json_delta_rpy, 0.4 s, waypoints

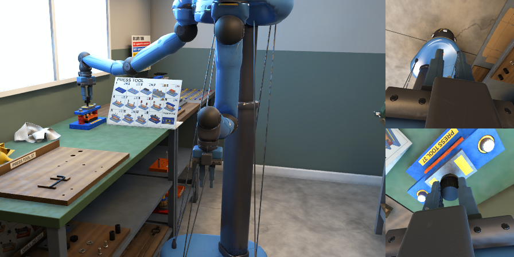R 492 -684 1012, -1 3 -100, 92 40 0, 27. L 271 452 897, 0 0 -100, 87 -50 0, 21. Base. Camera 783 1491 1376, -39 -89 -24, -92 40 2

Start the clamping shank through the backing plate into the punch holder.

{"right": {"position": {"x": 0.2, "y": -0.2, "z": -12.2}, "rotation": {"roll": -0.2, "pitch": 0.1, "yaw": -1.0}, "grip": 0.00}, "left": {"position": {"x": 0.4, "y": -0.6, "z": 0.1}}}
